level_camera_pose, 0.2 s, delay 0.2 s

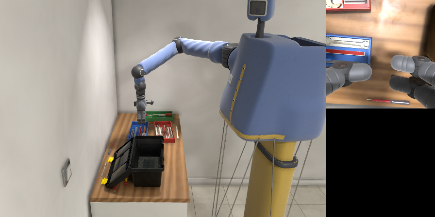R -134 867 1794, 4 100 0, 1 0 -100, 24, tips 0 -23 158, 15 23 160, -15 23 160. Base. Camera 1061, 1 39 92, 100 -1 0
R466717699504600500501500400024t500500500i500500500m500500500 B500500500

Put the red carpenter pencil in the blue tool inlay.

R466717674501600499500499400024t500501499
